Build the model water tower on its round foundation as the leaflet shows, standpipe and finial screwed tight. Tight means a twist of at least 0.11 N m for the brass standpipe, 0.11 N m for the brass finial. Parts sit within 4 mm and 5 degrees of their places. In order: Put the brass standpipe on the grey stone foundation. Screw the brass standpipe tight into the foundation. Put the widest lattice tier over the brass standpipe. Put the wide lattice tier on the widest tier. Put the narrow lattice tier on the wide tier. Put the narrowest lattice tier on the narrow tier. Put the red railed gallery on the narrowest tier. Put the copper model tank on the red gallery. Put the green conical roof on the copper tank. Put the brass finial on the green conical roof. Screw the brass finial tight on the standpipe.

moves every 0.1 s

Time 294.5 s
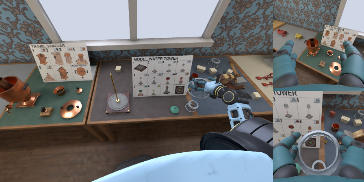C554 R594623356488553584599499514083t519450631i519549631m481559629r481441629e591605234 L348553289456538581588500548112t519566631i519434631m481434631r481566631e389589195 E482554

R438470501500482501500e512495508
R438470502500483501500
R438470503500484501500
R439469503500485501500
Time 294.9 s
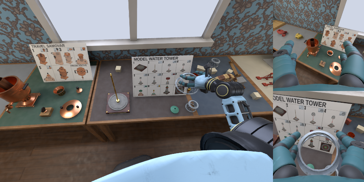C554 R573613356473553580595500533083t519450631i519549631m481559629r481441629e594604238 L348553289456538581588500548112t519566631i519434631m481434631r481566631e389588195 E482554

R439468504500486501500
R439468504500487500500
R440468505501489500500
R440467505501490501500
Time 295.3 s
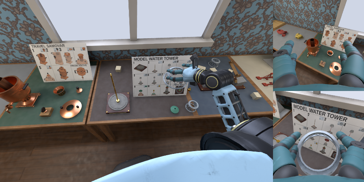C554 R552603358462553576589499545083t519450631i519549631m481559629r481441629e596605249 L348553289456538581588500548112t519566631i519434631m481434631r481566631e389588195 E482554

R440466506500490501500
R440466506500491501500e499495555
R441466506500492500500e494493557
R440467505500493500500e487493558
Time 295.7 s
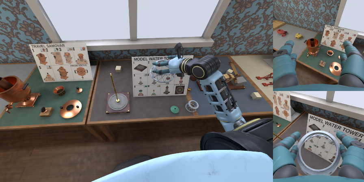C554 R531592360455553571584500554083t519450631i519549631m481559629r481441629e595604266 L348553289456538581588500548112t519566631i519434631m481434631r481566631e389588195 E482554

R440467504500494500500
R438469503501495501500
R437471502501496501500
R436473499
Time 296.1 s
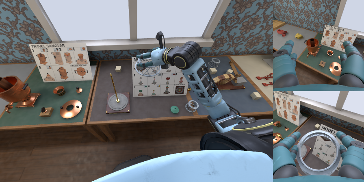C554 R510582361451553569582500558083t519450631i519549631m481559629r481441629e585602285 L349553289456538581588500548112t519566631i519434631m481434631r481566631e390589195 E482554

R435476497
R434480494
R433485491
R432490488500501500500
